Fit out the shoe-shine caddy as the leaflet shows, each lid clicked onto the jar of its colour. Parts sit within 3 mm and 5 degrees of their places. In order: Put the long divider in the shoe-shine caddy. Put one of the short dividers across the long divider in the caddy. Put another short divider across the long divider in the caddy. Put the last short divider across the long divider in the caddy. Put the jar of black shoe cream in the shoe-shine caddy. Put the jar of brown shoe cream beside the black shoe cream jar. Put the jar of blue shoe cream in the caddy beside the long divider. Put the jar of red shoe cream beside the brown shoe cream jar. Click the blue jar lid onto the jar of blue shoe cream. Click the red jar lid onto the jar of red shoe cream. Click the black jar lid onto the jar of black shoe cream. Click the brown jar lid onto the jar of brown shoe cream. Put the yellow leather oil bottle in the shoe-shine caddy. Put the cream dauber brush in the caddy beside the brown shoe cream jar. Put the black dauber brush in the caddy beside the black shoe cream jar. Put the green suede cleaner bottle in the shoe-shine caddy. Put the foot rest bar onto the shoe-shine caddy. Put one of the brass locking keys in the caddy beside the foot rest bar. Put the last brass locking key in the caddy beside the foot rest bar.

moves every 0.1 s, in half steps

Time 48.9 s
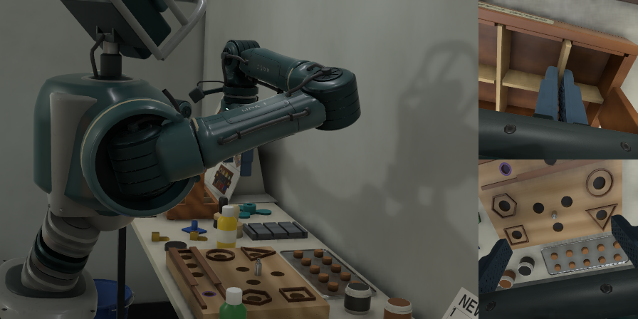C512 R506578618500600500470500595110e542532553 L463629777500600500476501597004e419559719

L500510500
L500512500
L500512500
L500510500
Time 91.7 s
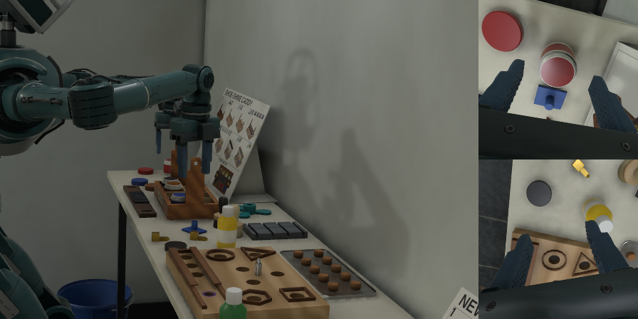C512 R482596674500600500571500570059e436549615 L452621860500600500596500528072e377569852

hold
hold
L503510495500498500500
L505520491
L505528491
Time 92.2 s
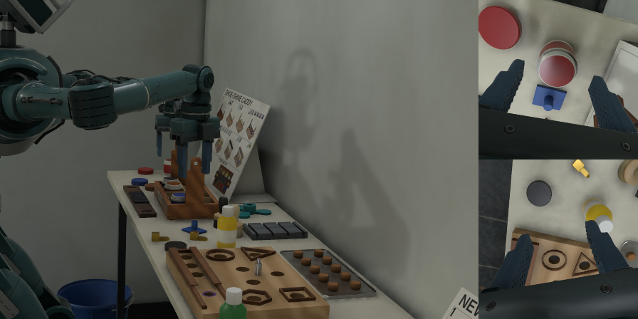C512 R482596674500600500571500570059e436549615 L453623859500600500596500529072e378570852

L501530494
L500530497
L500524500
L500516500
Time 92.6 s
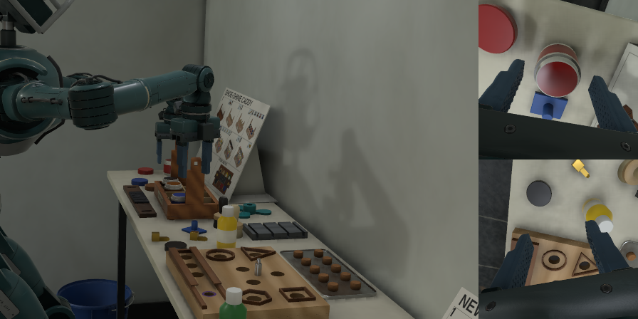C512 R482596674500600500571500570059e436549615 L453629859500600500596500529072e378572851

hold
hold
L500498500500500500460
L500498500500500500460
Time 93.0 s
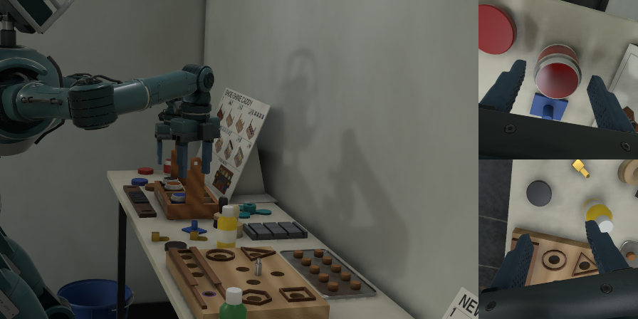C512 R482596674500600500571500570059e436549615 L453629859500600500596500529065e378573851

L500500500500500500460
L500500500500500500460
L500500500500500500460
L500500500500500500490
L500500500500500500490
L500500500500500500490
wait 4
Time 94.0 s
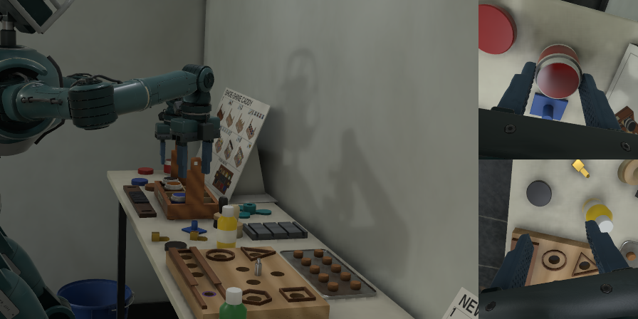C512 R482596674500600500571500570059e436549615 L453629859500600500596500529049e378573851

L500480500
L500458500e499478506
L500434500
L500424497
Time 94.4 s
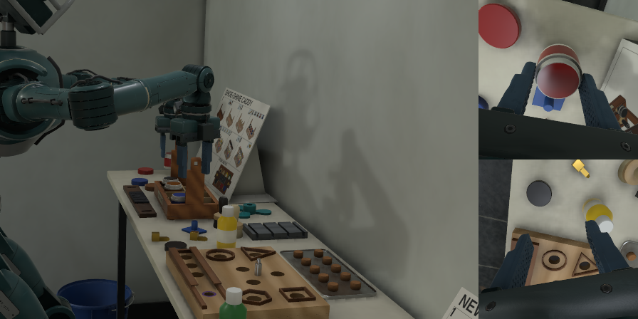C512 R482596674500600500571500570059e436549615 L453624859500600500596500529049e378569852

L497426484
L492440462
L484462433
L478480407
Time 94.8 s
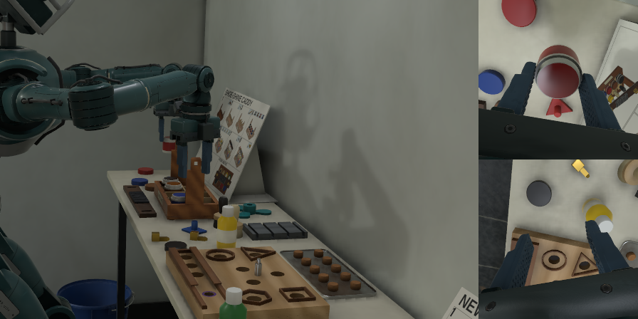C512 R482596674500600500571500570059e436549615 L451609851500600501596500529049e377566853

L474494392
L473498388498502501500
L474500387e506502498
L474500387
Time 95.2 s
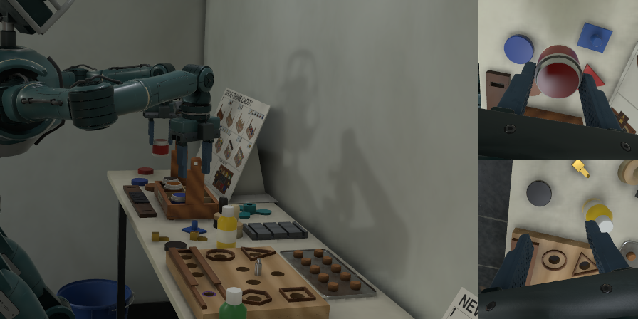C512 R482596674500600500571500570059e436549615 L446608831500600501596500528049e376567853

L477500384
L483502385498502501500
L494502386
L508500387
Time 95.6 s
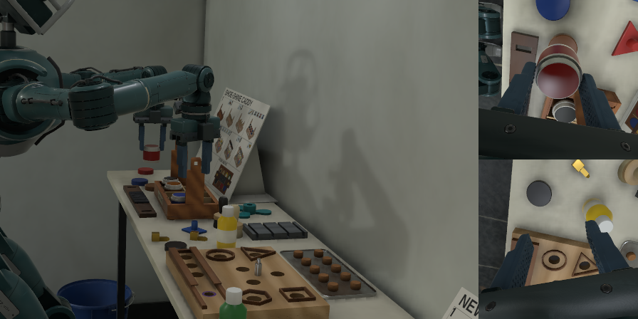C512 R482596674500600500571500570059e436549615 L442608804500600501596500527049e384569849

L527500388500502500500e583502447
L543500392e587480442
L554500399e586476432
L559500402e580490424
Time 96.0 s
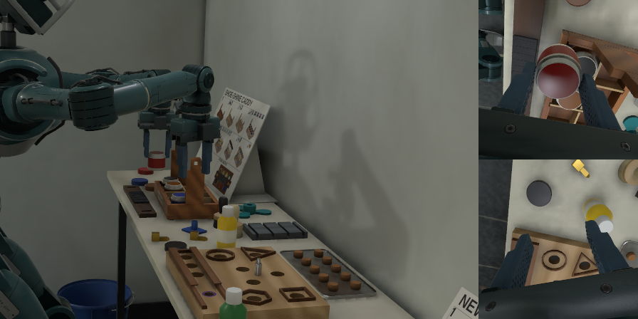C512 R482596674500600500571500570059e436549615 L450608782499600501596501526049e402567837

L561498401499502498500e575496415
L561502404e569496410
L557510409500502500500e555494416
L552520421e543504420
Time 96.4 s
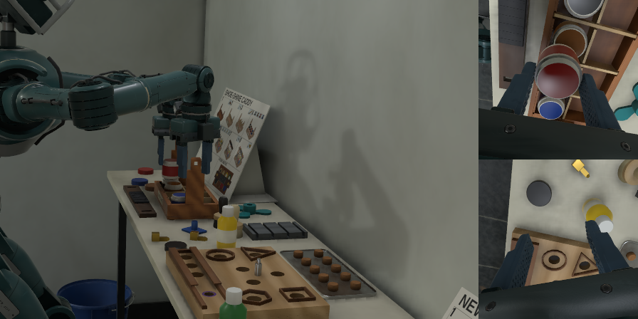C512 R482596674501600500571500570059e436549615 L461609764498600501597501525049e417566819

L535528448e525510446
L515534475
L505524493
hold
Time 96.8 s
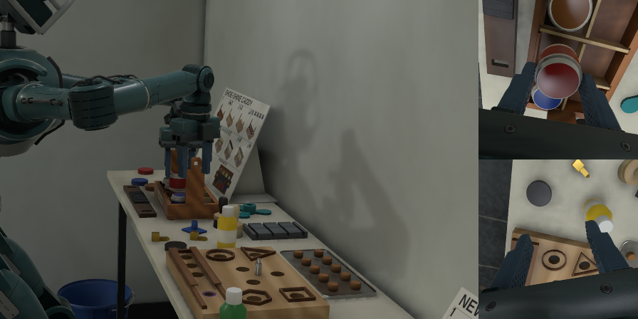C512 R482596674500600500571500570059e436549615 L467615754499600501597501525049e420568811

hold
hold
L497514503499500498500
L494530502
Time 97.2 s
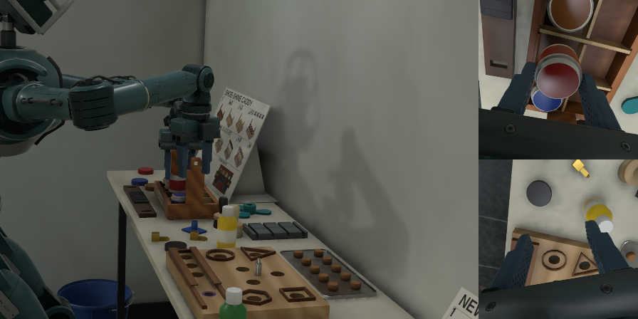C512 R482596674500600500571500570059e436549615 L466617754499600500597501525049e420569812

L494544502
L498546501
L500538500
L500526500
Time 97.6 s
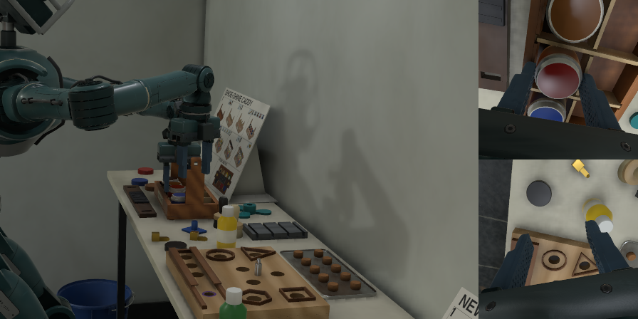C512 R482596674500600500571500570059e436549615 L466625754499600500597501525049e419573812

L500514500
L500504500
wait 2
L500502500500500500510
hold
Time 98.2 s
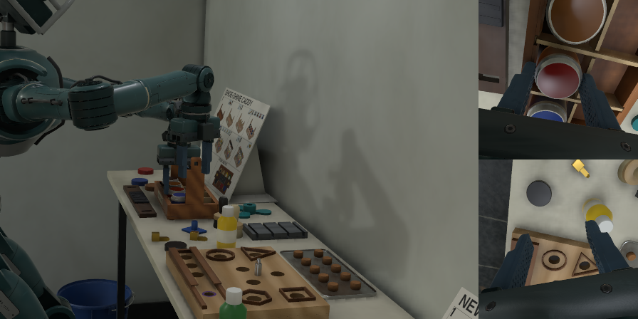C512 R482596674500600500571500570059e436549615 L466626754499600500597501525051e418574812

hold
hold
L500490500
L500472500
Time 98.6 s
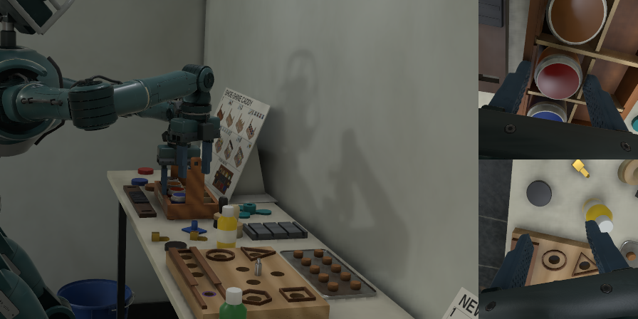C512 R482596674500600500571500570059e436549615 L466627754499600500597501525059e418574812

L489460512499498498513
L470460533497494500500
L451468553496490498500
L438480569494488499500
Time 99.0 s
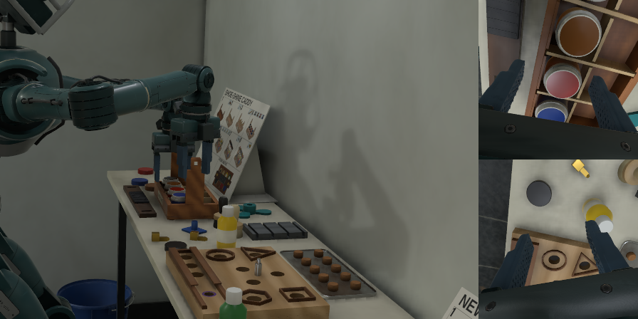C512 R482596674500600500571500570059e436549615 L462619759500600499596500528072e414572821

L430494578494486499500e433502591
L428502585493486498500e418500593
L433506589493486498500
L437508593493484498500
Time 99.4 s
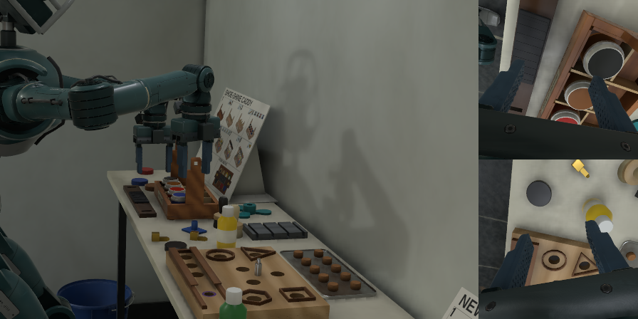C512 R482596674500600500571500570059e436549615 L446618778503600494592499538072e398572840

L445510597493484498500
L453512601493484498500
L461516604493484498500
L469520608493484498500
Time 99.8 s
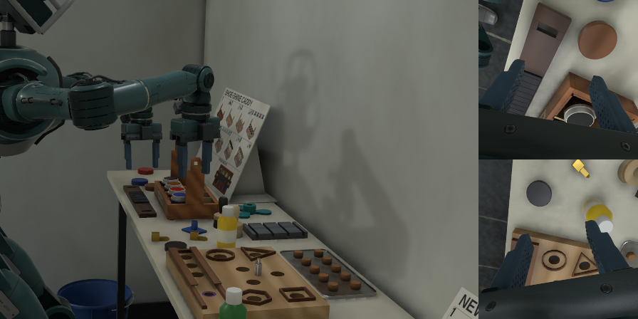C512 R482596674500600500571500570059e436549615 L437620796506599490588499548072e375572853

L477522604495486497500
L480524599495486497500
L487524578496488498500
L491524549
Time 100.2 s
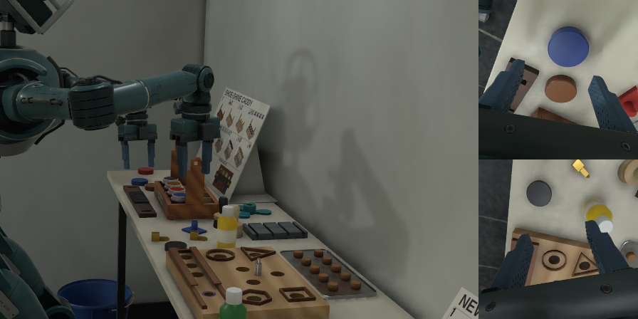C512 R482596674500600500571500570059e436549615 L432625817510599486582500557072e357569857

L497520521500498500500
L498510507
L500502503
hold
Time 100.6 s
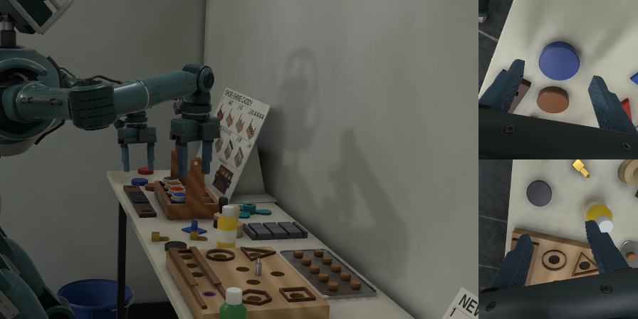C512 R482596674500600500571500570059e436549615 L431628822510598486581500558072e356569857

hold
L505510496
L506522492502498499500
L506532492
L503534495
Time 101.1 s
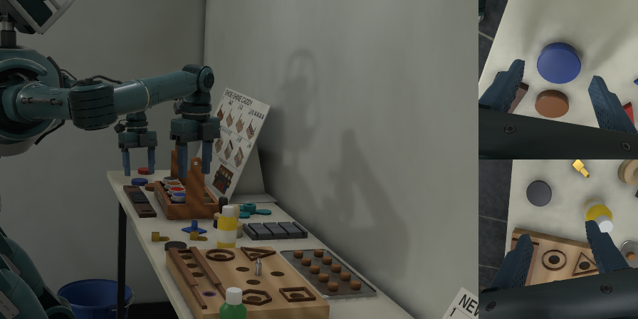C512 R482596674500600500571500570059e436549615 L432632821511599487581499559072e357571857

L502532499
L500526500
L500514500
hold
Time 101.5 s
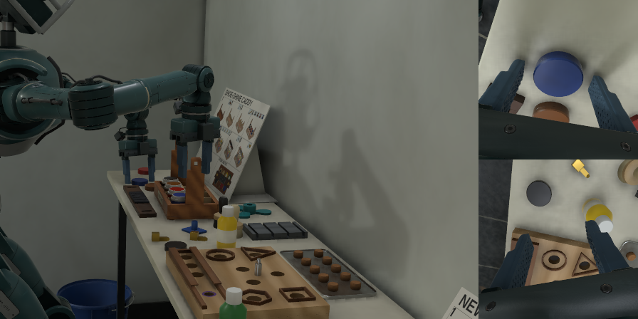C512 R482596674500600500571500570059e436549615 L432637821511599487581499559072e358573857

hold
L500500500500500500460
L500500500500500500460
L500500500500500500460
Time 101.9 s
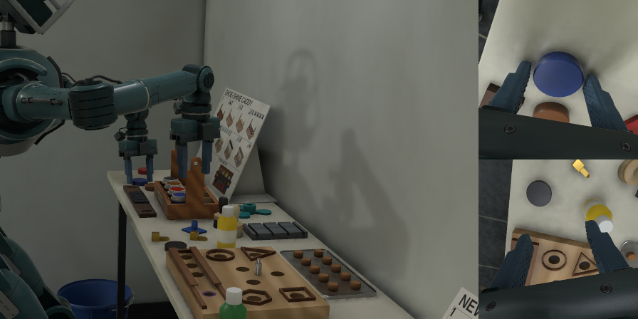C512 R482596674500600500571500570059e436549615 L432637821511599487581499559054e358573857

L500500500500500500460
L500500500500500500460
L500500500500500500490
L500500500500500500490
L500500500500500500490
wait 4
L502482493e504490502
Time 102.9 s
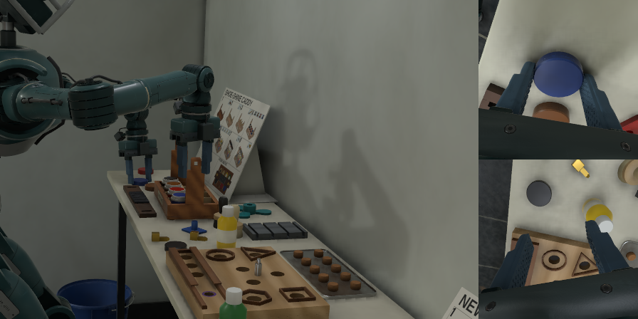C512 R482596674500600500571500570059e436549615 L432637820511599487581499559051e358573857

L506466482e510486502
L514456457500498500500
L521456431498496501500
L526458412
